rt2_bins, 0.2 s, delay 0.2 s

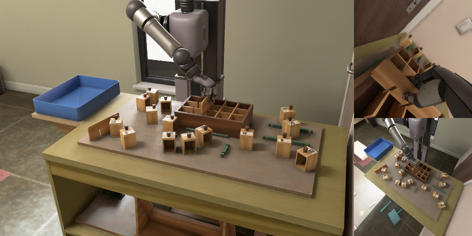R 403 232 119, 1 9 -100, 7 99 9, 1, tips 12 30 105, 21 44 105, 5 45 106, -9 35 48. Base. Camera 1660 656 721, -81 -37 -46, -40 92 -3

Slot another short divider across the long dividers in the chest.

0 129 128 119 128 128 128 255 129 134 125 127 125 126 128 125 126 128 128 128 128 128 128
